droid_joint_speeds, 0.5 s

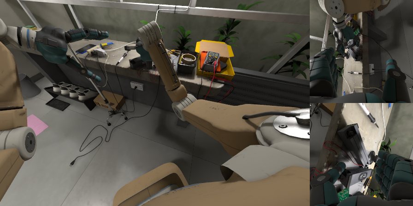R joints 54 15 104 -7 -100 26, 755 -263 77, 72 -25 -65, 61 -21 76, 99, tips 0 -64 180, 43 61 183, 14 61 183, -14 61 183, -43 61 183. L joints 67 23 83 79 -97 -15, 674 13 159, 10 -84 -54, -46 44 -77, 156, tips 0 96 181, 43 -93 184, 14 -93 184, -14 -93 184, -43 -93 184. Torso joints 222. Camera 160 -32 390, 57 -27 -78, -42 -91 0

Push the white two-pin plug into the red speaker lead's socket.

[0.10, -0.18, -0.17, -0.49, -0.10, 0.21, 0.37, 0.000, 0.002, -0.002, 0.000, 0.000, 0.000, 0.000, 0.000, 0.000, 0.000, 0.000, 0.000, 0.000, 0.000, 0.000, 0.00, 0.00, 0.00, 0.00, 0.00, 0.00, 0.00, 0.000, 0.000, 0.000, 0.000, 0.000, 0.000, 0.000, 0.000, 0.000, 0.000, 0.000, 0.000, 0.000, 0.000, 0.000, 0.000]
